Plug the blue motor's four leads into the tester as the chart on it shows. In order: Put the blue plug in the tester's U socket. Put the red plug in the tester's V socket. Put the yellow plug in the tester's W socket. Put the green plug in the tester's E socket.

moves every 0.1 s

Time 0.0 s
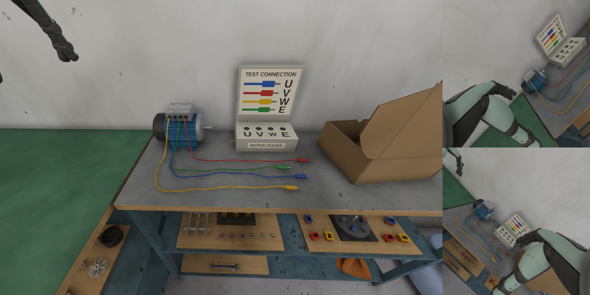C540 R527491273500600500502500600081t513490603i518589604m503590605e590485243 L446514304500600500497500400081t513510603i518411604m503410605e389511257

R501499499 L501498499
B497500494
B490500479
R501498496 L501498496 B481499462
B476499453
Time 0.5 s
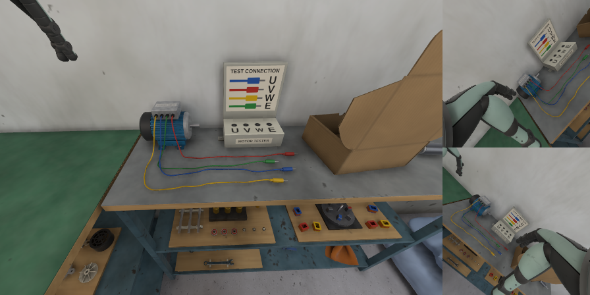C540 R527491272500600500502500600081t513490603i518589604m503590605e590485244 L446514303500600500497500400081t513510603i518411604m503410605e388511255

B477499455
L501498498 B484499467
B493500485
hold
hold
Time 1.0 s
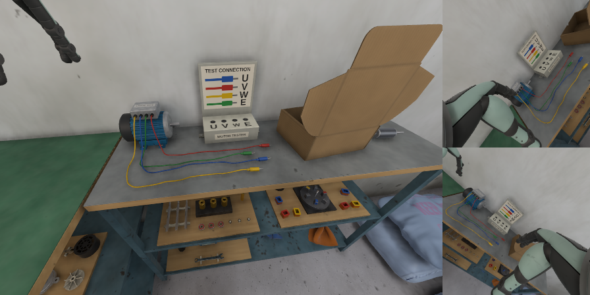C540 R527491273500600500502500600081t513490603i518589604m503590605e591485244 L446514305500600500497500400081t513510603i518411604m503410605e389512258

hold
hold
hold
hold
hold
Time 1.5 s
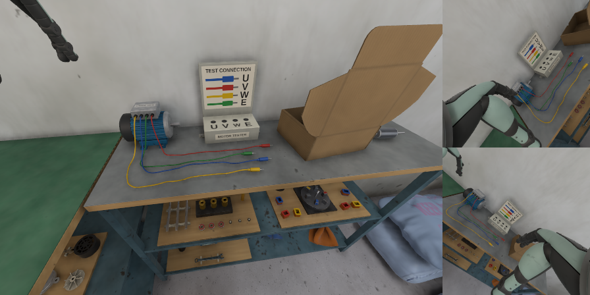C540 R527491273500600500502500600081t513490603i518589604m503590605e590485244 L446513304500600500497500400081t513510603i518411604m503410605e388512258

hold
hold
R501497497 L501497497
R501492495501500500500e500493497 L501491495e500490493
R501484494e501484491 L501483495501500500500e499478486
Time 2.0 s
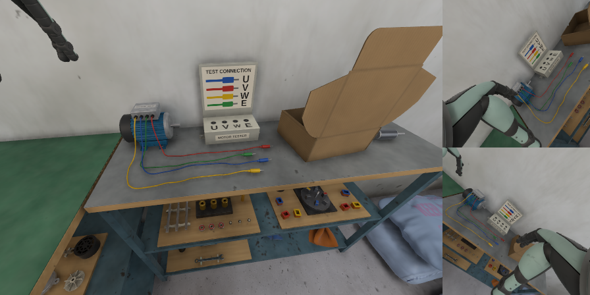C540 R527491273500600500502500600081t513490603i518589604m503590605e590486243 L446513304500600500497500400081t513510603i518411604m503410605e389512257

R500479495e502477487 L500478496e499472485
R500483498e502478489 L500482498e500477490
R501491503e502487494 L501492502499500500500e501486496
R501499506499500500500e501497499 L501500504
hold
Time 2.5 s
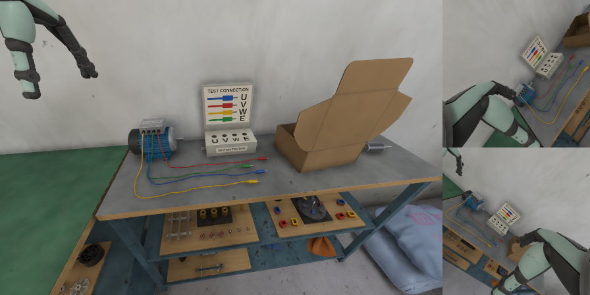C537 R527495280500600500502500600081t513490603i518589604m503590605e591486244 L446517311500600500497500400081t513510603i518411604m503410605e389511258

L500499501
hold
hold
Rm500499500
Ri498500500m500487500
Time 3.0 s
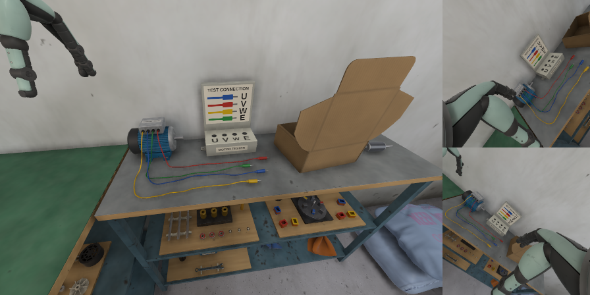C537 R527494279500600500502500600081t513490603i518589604m503589605e591486243 L446517310500600500497500400081t513510603i518411604m503410605e388511257

Ri497500500m500460488 L501499500
Ri496500500m501453471
Rm502463460
Ri498500500m502483468
hold
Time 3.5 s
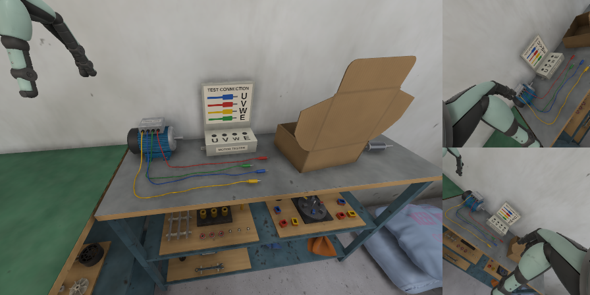C537 R527494279500600500502500600061t513490603i513589604m505538566e591486243 L446517310500600500497500400081t513510603i518411604m503410605e389511257

hold
Rm500499498
hold
R500499499500500502500
R498500499500501504500
R495500499500502506500e501501502
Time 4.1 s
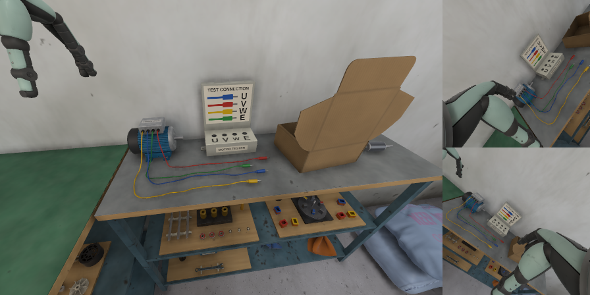C537 R527494279498600500503500600061t513489603i513589604m505536563e592486244 L446517310500600500497500400081t513510603i518411604m503410605e389511257

R492501499499502508500e502501501
R490501499498502511500e503503502
R487501499498503514500e504504504
R484501498496504517500e504504504
R480501496494505520500e505504504
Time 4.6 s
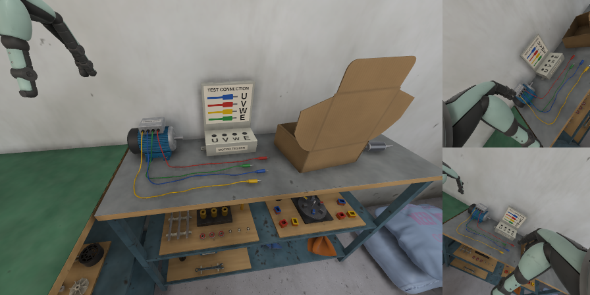C537 R519496279475597496508506600061t513489603i513589604m505536563e593487244 L446517310500600500497500400081t513510603i518411604m503410605e389511257

R478500494492507524500e506506505
R476498491489508527500e507506505
R474495489484508530500e507507505
R473492486480509532500e507507505
R473489484475511534500e508508506
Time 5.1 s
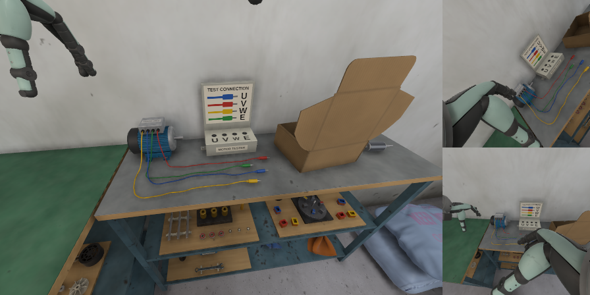C537 R503494274429569482512537592061t513489603i513589604m505536563e596490246 L446517310500600500497500400081t513510603i518411604m503410605e389510257

R474484483469512536500e509508505
R477479482463513536500e509508505
R481475483457513536500e509509505
R485471485451513535500e509510505
R490469489446512534500e509510505
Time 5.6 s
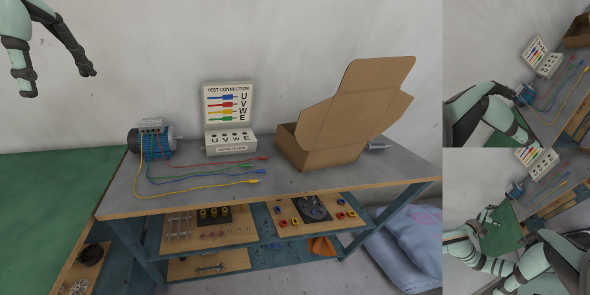C537 R490480265402493482487590541061t513489603i513589604m505536563e600494248 L446517310500600500497500400081t513510603i518411604m503410605e388511257

R496468494441511533500
R501469500437509532500
R504470507434506531500
R507473517431504532500
R509479532429504533500
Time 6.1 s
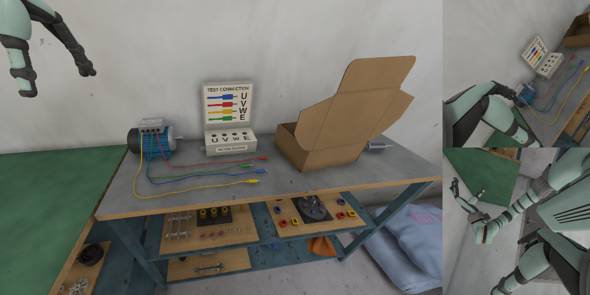C537 R491463270424450541436553445061t513489603i513589604m505536563e605499250 L446517310500600500497500400081t513510603i518411604m503410605e388511257

R510487549432505534500
R510500563439509534500e496511522
R511515574447514531500e493510524
R513528578455518526500
R515541577462522521500
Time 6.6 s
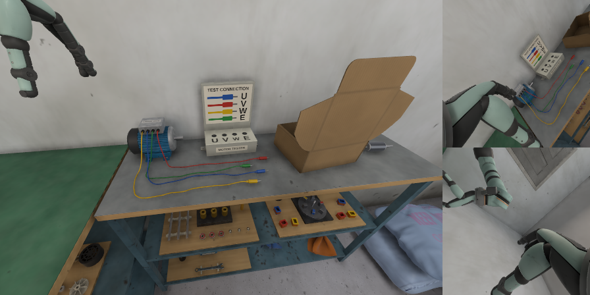C537 R498468307459491591426445461061t513489603i513589604m505536563e602503260 L446517310500600500497500400081t513510603i518411604m503410605e388511257

R517552571467525516500
R519558562471525512500e486514527
R520560552474525508500e487516526
R521561542477524505500e487515523
R521558531481522502500e489514519
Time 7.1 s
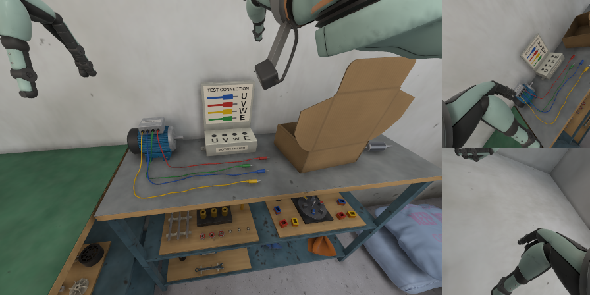C537 R510501340499537593438427529061t513489603i513589604m505536563e596511273 L446517310500600500497500400081t513510603i518411604m503410605e388511257

R520552522484520500500e489513517
R518545515486518498500e489513516
R515538510488515498500e491511513
R512531506491512498500e493509510
R510524504493509498500e494508508
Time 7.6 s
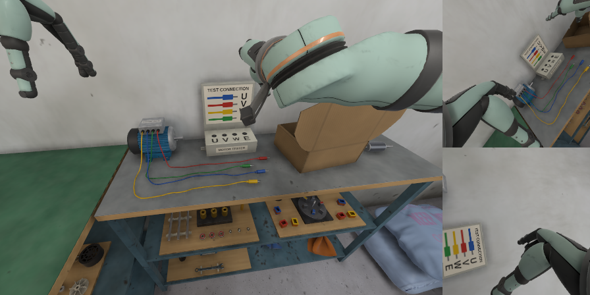C537 R519526348526558577451439562061t513489603i513589604m505536563e592517280 L446517310500600500497500400081t513510603i518411604m503410605e388511257

R508516502495507498500e496508507
R505508500497504498500e497504504
R502503499
hold
hold
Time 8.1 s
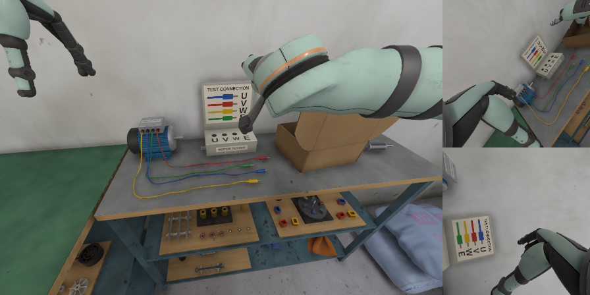C537 R522531349532561572454443569061t513489603i513589604m505536563e591518281 L446517310500600500497500400081t513510603i518411604m503410605e389510257

hold
hold
R501498498
R501497497
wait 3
R501501499498501501500t500504501i500497501
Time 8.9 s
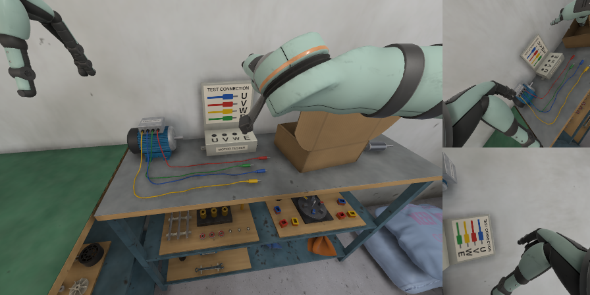C537 R522531348532561572454443568061t513489603i513589604m505536563e591518281 L446517310500600500497500400081t513510603i518411604m503410605e389510257

R502505500496502501500t500508501i499492500
R504512502493504501500t500511497i500489496
R505520503490505501500t500513491i500488491
R507529505488505501500t500512487i500488487
R509536507488506501500t500510489i500490490
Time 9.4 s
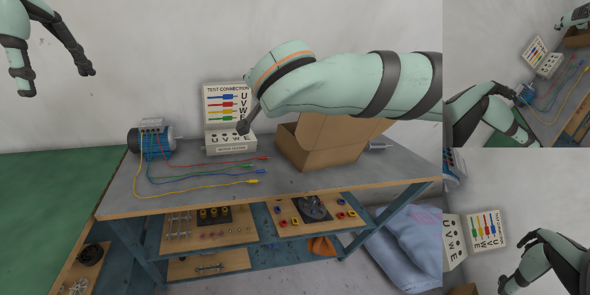C537 R524541350536572560460454579036t513506597i513572597m505536563e589520283 L446517310500600500497500400081t513510603i518411604m503410605e389510257

R510540507489506501500t501511493i501490495
R510542507489505502500t500507498i500497499
R510543507490504502500t500509498i501491498m500500498e499516507
R509543507491504501500t500501500i500498500m500500499
R509543506491504501500t500502500i500497500
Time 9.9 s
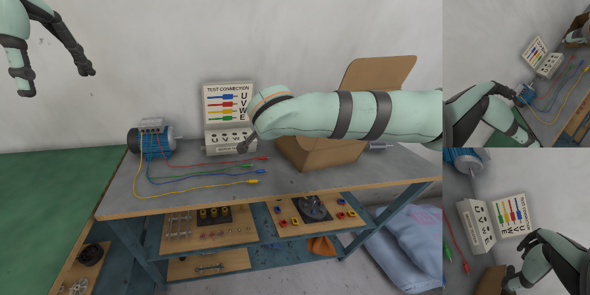C537 R529565354539583541469470590019t513517590i514561591m505536562e589528287 L446517310500600500497500400081t513510603i518411604m503410605e388510257

R509544507491504501500m500500501
R509544507491504501500t500501500i500499500
R508543506491505501500t501510496i502488495m500500499
R507542505491505501500t500500499i500499500m500501500
R506541504490505501500t500499500i499502501m500500501
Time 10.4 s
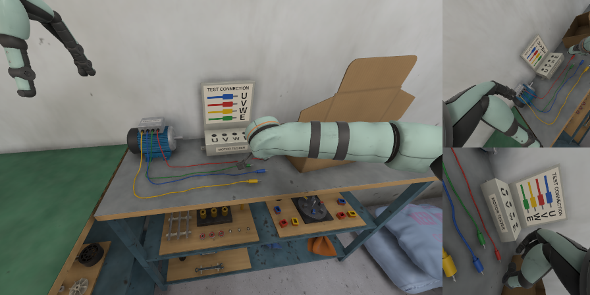C537 R533590357540589522478486597011t514522589i515554589m505536562e587540291 L446517310500600500497500400081t513510603i518411604m503410605e388510257

R506536503491504501500i499506502m500500501e491517506
R504529502492503501500e491513505
R502519501494503501500i500501500
R502512500496502501500
R501504500
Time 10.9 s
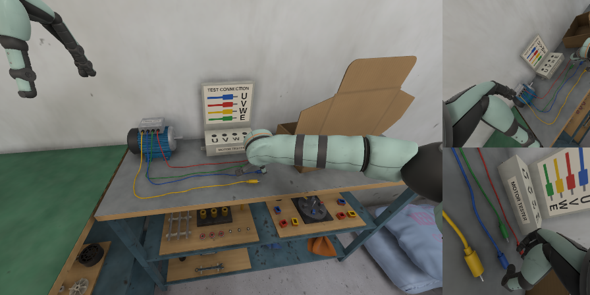C537 R535605359540591507484499599018t514518590i514560591m505537563e583547293 L446517310500600500497500400081t513510603i518411604m503410605e388510257

hold
hold
R501503498
R502508498
R502511498
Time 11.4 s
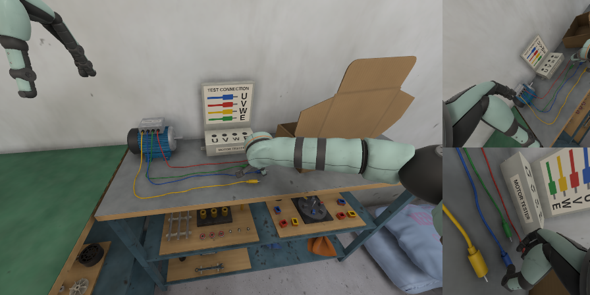C537 R536608359540592506484500599018t514518590i514560591m505537563e583548294 L446517310500600500497500400081t513510603i518411604m503410605e388511257

R502513498500501500500
R501510498
R501506499
R500504498
hold
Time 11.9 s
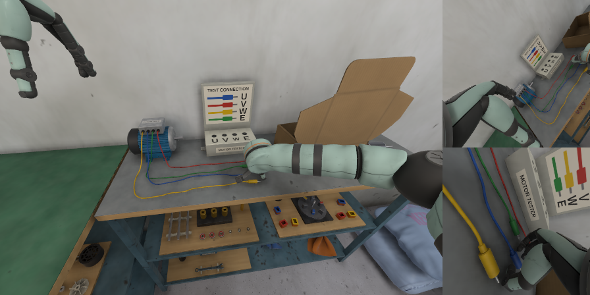C537 R536612359540592507485499599018t513519590i514561591m505537563e583551294 L446517310500600500497500400081t513510603i518411604m503410605e388511257

Rt501499501
Ri500500502
R501503499t501502501i500498502
R501501499t501504501i500496501
R501500499
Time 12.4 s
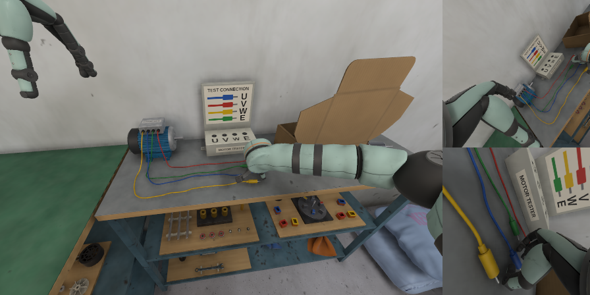C537 R536612359540592506485499599015t513520590i514559591m505537563e583551294 L446517310500600500497500400081t513510603i518411604m503410605e389511257

Rt501504500i500495500
Ri501496501
Ri501496501
Rt501502500i501496501
Ri500496500
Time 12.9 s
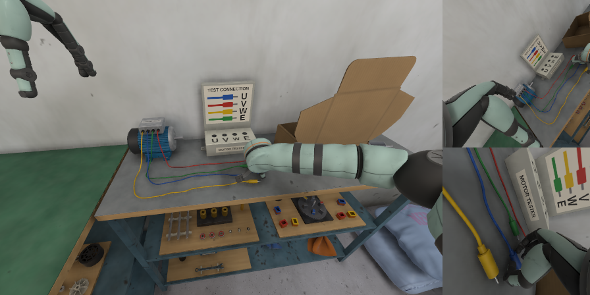C537 R536612359540592506485500599009t514524590i515554591m505536563e583551294 L446517310500600500497500400081t513510603i518411604m503410605e389511257

Rt500503500i500496500
Ri500496500
Rt500503500i500496501
Ri500496501
Rt500503500i500496501
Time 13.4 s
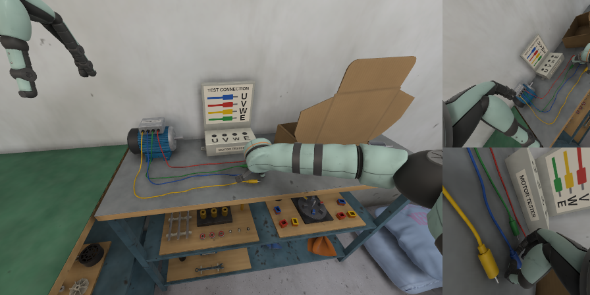C537 R536612359540592506485500599003t514527590i515549591m505536563e583551294 L446517310500600500497500400081t513510603i518411604m503410605e389511257

Rt501499500i500499500
Rt501503498i501497498m500500498
R501499498t501506496i501494496m500500497
R500495499500500501500t501508496i501493496
R499487500501502505500t501507498i501493498m500500497
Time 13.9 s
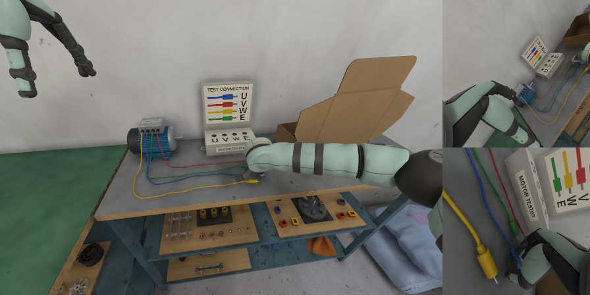C537 R536611359538592506486499599002t515528589i515549590m505536560e583550293 L446517310500600500497500400081t513510603i518411604m503410605e388510257

R497479502503504511500t501503499i501496499m500500497
R493472506505507518500t500502500i500497499
R489468510506509523500m500500497
R483468516506510526500t500503499
R478470521507511528500m500500497
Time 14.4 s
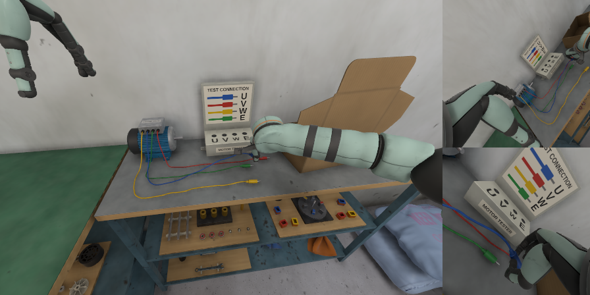C537 R528596365501599512504488599003t515528590i515548591m505537556e587548292 L446517310500600500497500400081t513510603i518411604m503410605e388511257

R473474525507511529500t501505498i501495498e489504505
R469477528507511529500i501495497
R467479530508511528500t500506498i501494497m500501499
R466483530508511529500t500507497i501493496m500501499
R468487529508511529500t501508497i502492496
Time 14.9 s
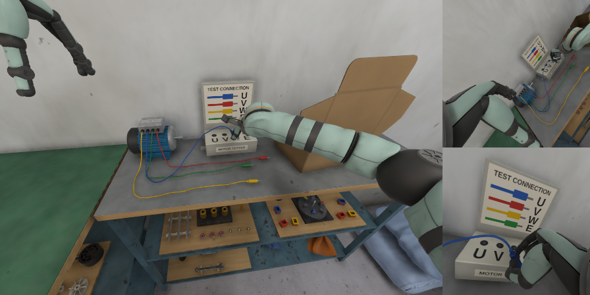C537 R509584382455584529532486594002t514528590i515548591m505537553e578552295 L446516310500600500497500400081t513510603i518411604m503410605e389510256

R470490528508511529500
R473495525508511529500t501509496i502491495
R477498520508511528500m500500499
R483501515507510525500e475520500
R488502510506508520500
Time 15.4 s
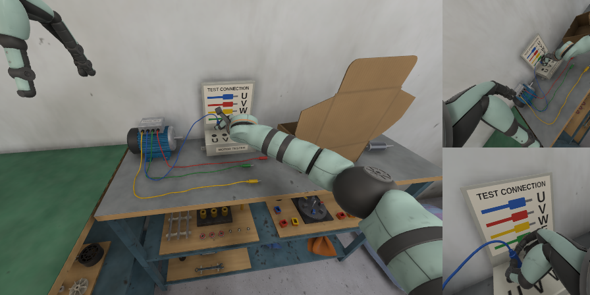C537 R496582395428550548554497584002t514528590i517548591m505538553e564563297 L446517310500600500497500400081t513510603i518411604m503410605e389511256

R492502506504506513500
R496504503503503508500
R499503501t501506498i500493497
R500502501501501501500t501503499i499496498
R500501500
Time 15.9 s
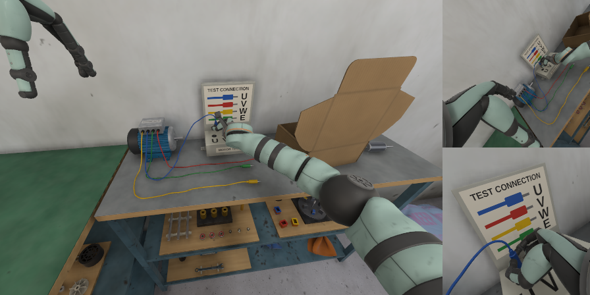C537 R493584397426540553558500581002t514528590i516548592m505538552e558567296 L446517310500600500497500400081t513510603i518411604m503410605e388511256

R500500499m500500501
R501500499
R501500499
hold
hold
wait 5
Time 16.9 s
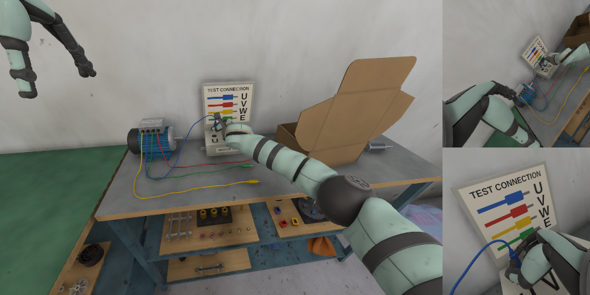C537 R493585398426540553558500581003t515528590i515548592m505538553e557568296 L446517310500600500497500400081t513510603i518411604m503410605e389511257

R500499498501500501500
R498501499503500503500
R497504500505500503500
R496506500505500503500
R498506499
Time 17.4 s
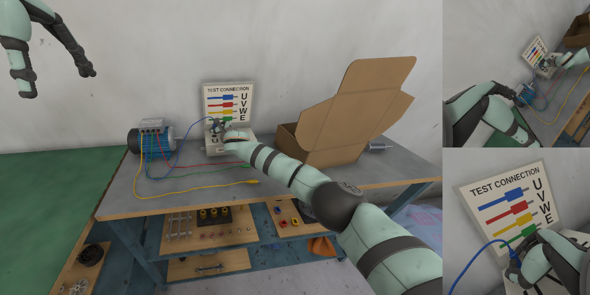C537 R491587398424534556558498581003t515528590i515548592m505538553e555571296 L446517310500600500497500400081t513510603i518411604m503410605e389511257

R500505498501500502500e494510498
R501503498
R502503498
R501502498
R501501498
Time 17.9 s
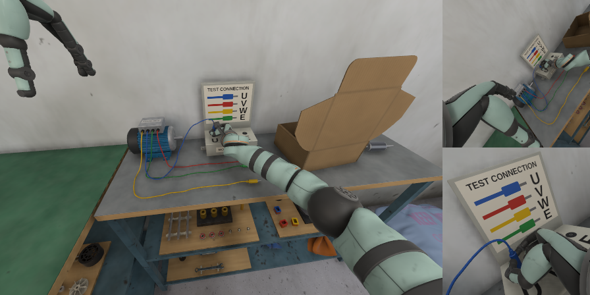C537 R491590398424533556558498581003t515528590i515548592m505538553e554574295 L446517310500600500497500400081t513510603i518411604m503410605e389510256

hold
R501499498
hold
hold
R501499498t501507498i502492495m500500501
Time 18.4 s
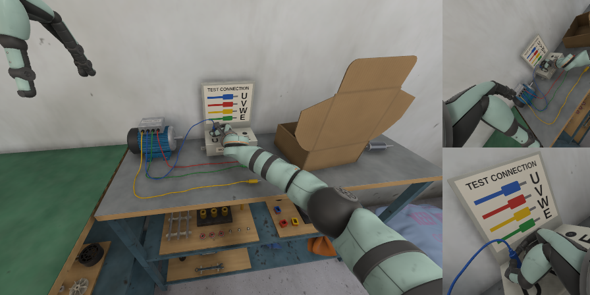C537 R491590398424533556558498581003t515528590i515548592m505538553e554574295 L446517310500600500497500400081t513510603i518411604m503410605e389510257

R501500498t501512495i503488492
R501502498t501514494i503486491
R501504498t501515493i503485490m500500499
R500505497499500500500t502517491i504483488e494506498
R500506497t503520488i505481484e493507497
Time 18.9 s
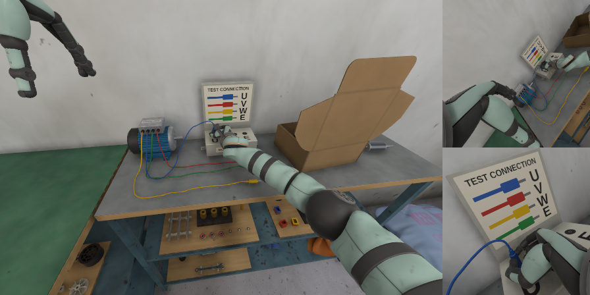C537 R491592398424533555558498581001t515529590i515548592m505538553e553576295 L446517310500600500497500400081t513510603i518411604m503410605e389511257

R501508498t503522486i505478482
R500509498t503524484i506477479
R500507498t503526481i507475476
R500506498
Rt503526480i506475478
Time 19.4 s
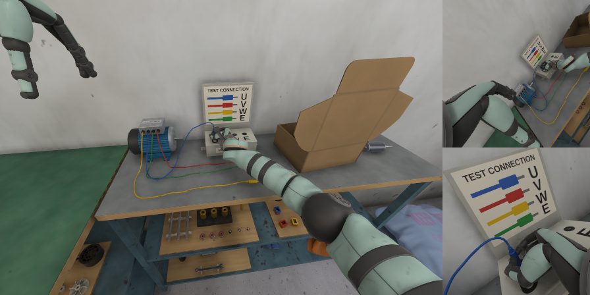C537 R491594399424533556558498581000t517530590i516549592m505537553e551577295 L446517310500600500497500400081t513510603i518411604m503410605e388511258

R500506498
hold
hold
R501503498
R501500498
R500497498
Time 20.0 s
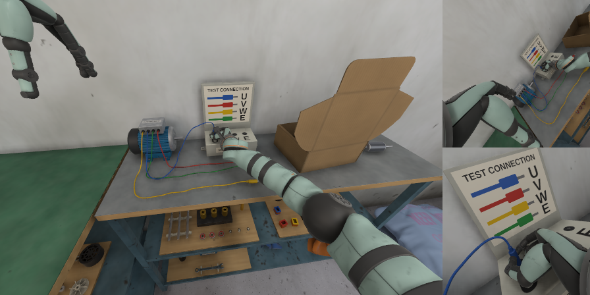C537 R491594398424533555558498581000t517531590i516549592m505537553e552577294 L446517310500600500497500400081t513510603i518411604m503410605e389511257

R500495498
R500495498
hold
Rt503523482i506475478
hold
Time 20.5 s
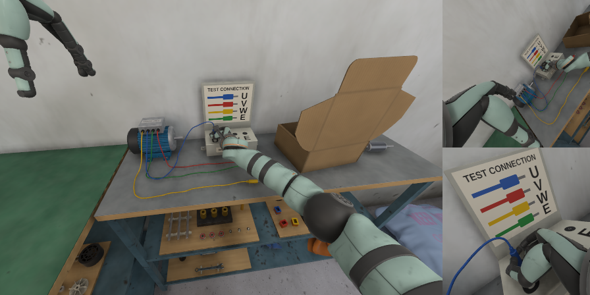C537 R491593398424533555558499581000t516531590i515549592m505537553e553577294 L446517310500600500497500400081t513510603i518411604m503410605e389510256

Rt503519486i505479484
Rt501507496i502492496
Rt500499500i500501500
R502498498t500499500
R501498498t500499500i499502500
Rt500498499i499502499
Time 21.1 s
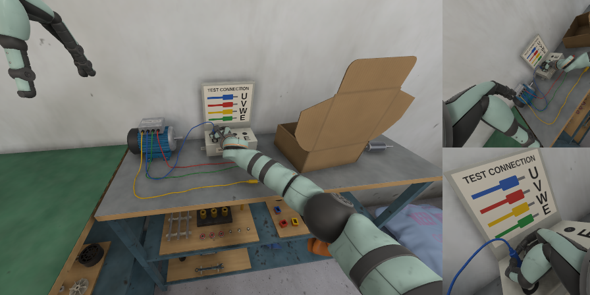C537 R491593398424533556558499581003t515529590i515551593m505537553e553577294 L446517310500600500497500400081t513510603i518411604m503410605e389510257

R501499498t500495500i499505499m500500501
R503498497t499490501i499508498m500499505
R506496495t499493501i499506499m500498506
R509494492500500499500i500503500m500499506
R512492490499500497500m500500505
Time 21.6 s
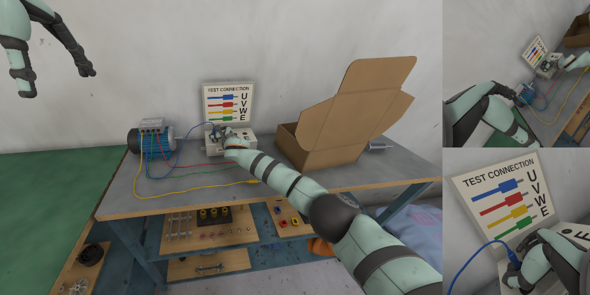C537 R493592397424534556558498581014t514521590i514559591m505536559e557578294 L446517310500600500497500400081t513510603i518411604m503410605e389510257

R514489487497499493500i500499500
R516489483494497488500
R520491480491495482500e530479504
R524492479489495478500e528472504
R530495479487494475500m500500501
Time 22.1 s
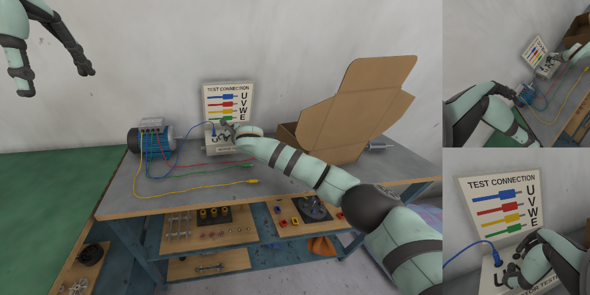C537 R502588388434559546553494585014t514521590i514558591m505536562e572570295 L446517310500600500497500400081t513510603i518411604m503410605e389510256

R534498480486494473500
R537501483486494473500
R539504485486494473500
R540508487486494473500
R539511490486494473500
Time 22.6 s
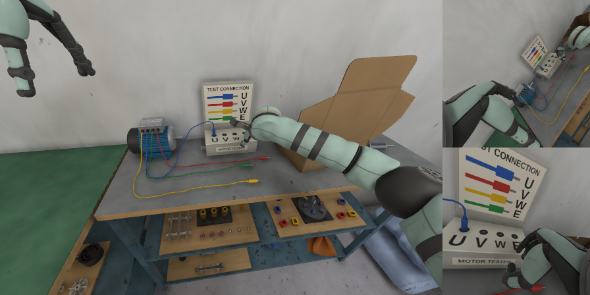C537 R523592378469593521539492592014t514521590i514558591m505536563e581559294 L446517310500600500497500400081t513510603i518411604m503410605e388510257

R535515493486494472500
R531517495487495473500
R524518497488495476500
R517517499490495479500
R510513500493497484500
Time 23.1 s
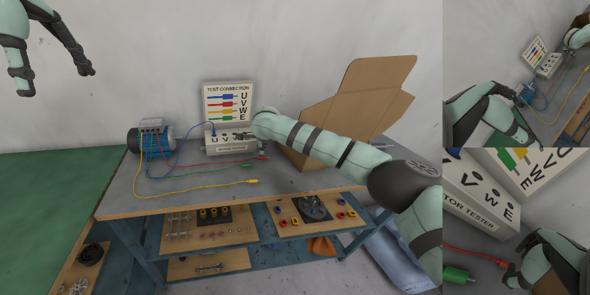C537 R540602376514599497527499596014t514521590i514558591m505536563e575558296 L446517310500600500497500400081t513510603i518411604m503410605e389510256

R505508499496499490500
R503503499498499495500
hold
hold
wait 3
R500499499
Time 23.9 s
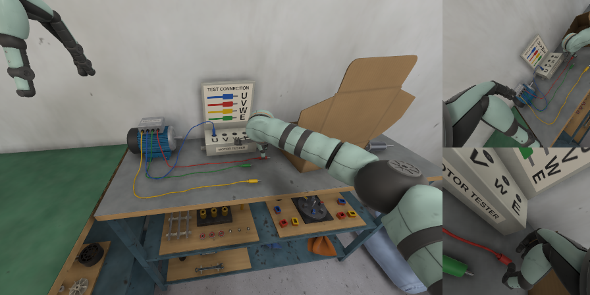C537 R541605376524597494525500597014t514521590i514558591m505536563e572558296 L446517310500600500497500400081t513510603i518411604m503410605e389510256

hold
R500498498
R500498498
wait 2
R501503498
R501507498500501501500
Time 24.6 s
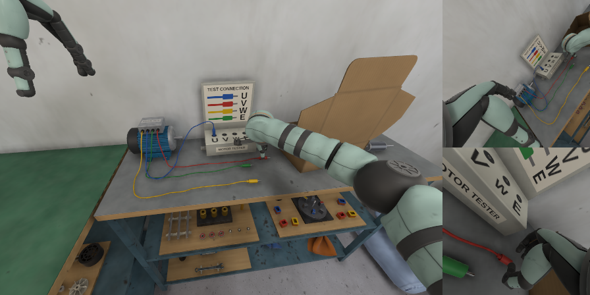C537 R541605376524597494525500597014t514521590i514558591m505536563e571559296 L446517310500600500497500400081t513510603i518411604m503410605e389510256

R500512499
R500514499e494505500
R500511498
R501506498
hold
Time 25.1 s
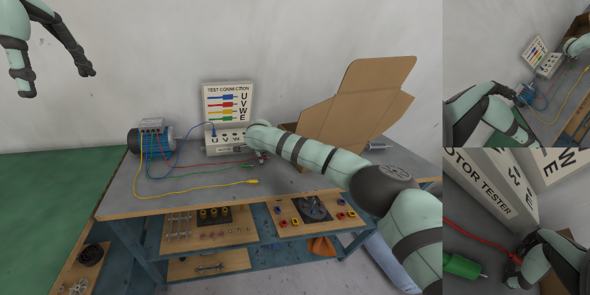C537 R541612376523597494526500597014t514521590i514558591m505536563e571561296 L446517310500600500497500400081t513510603i518411604m503410605e389510257

hold
Ri500500501
hold
Rt500503500i500498501
Rt500505500i500496501
hold
Ri500496501
